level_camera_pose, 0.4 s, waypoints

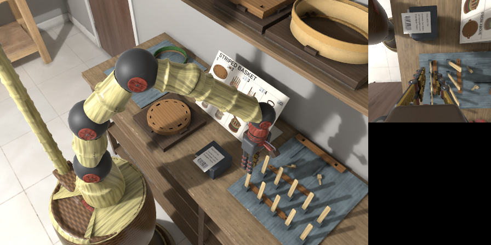R 216 1026 647, 0 100 0, 78 0 63, 24. Base. Camera 1223, -2 77 64, 100 3 0
R554757412500600500578500563024 B500500500

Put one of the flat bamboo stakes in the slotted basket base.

R555769412
